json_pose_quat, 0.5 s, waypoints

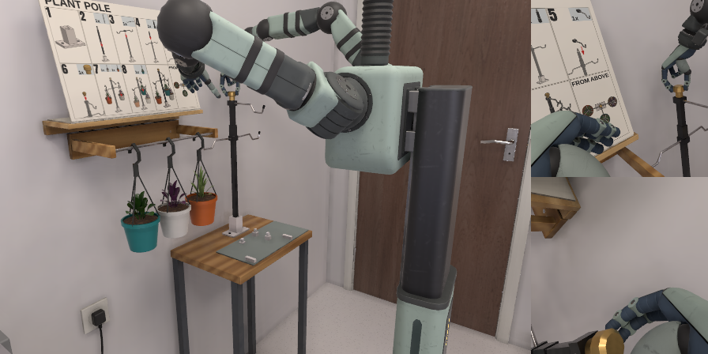R 636 -244 1264, -8 -10 -99, 98 19 -9, 23, tips 12 22 104, 20 58 105, 6 57 105, -8 34 50. L 494 64 1288, -4 -70 -72, -92 30 -24, 81, tips 13 10 103, 18 -89 104, 3 -89 105, -11 -90 102. Base. Camera -215 917 1333, 50 -82 -26, -85 -52 -1
{"right": {"position": [0.636, -0.244, 1.264], "rotation": [0.001, 0.634, 0.771, -0.062], "gripper": 0.023, "thumb": [0.012, 0.022, 0.104], "index": [0.020, 0.058, 0.105], "middle": [0.006, 0.057, 0.105], "ring": [-0.008, 0.034, 0.050]}, "left": {"position": [0.494, 0.064, 1.288], "rotation": [0.223, 0.509, -0.774, 0.304], "gripper": 0.081, "thumb": [0.013, 0.010, 0.103], "index": [0.018, -0.089, 0.104], "middle": [0.003, -0.089, 0.105], "ring": [-0.011, -0.090, 0.102]}, "base": [0.000, 0.000, 0.000]}

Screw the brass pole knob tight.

{"right": {"position": [0.638, -0.245, 1.265], "rotation": [-0.028, 0.952, 0.299, -0.060], "gripper": 0.009, "thumb": [0.015, 0.038, 0.099], "index": [0.019, 0.050, 0.103], "middle": [0.005, 0.049, 0.102], "ring": [-0.008, 0.035, 0.048]}, "left": {"position": [0.494, 0.065, 1.288]}}
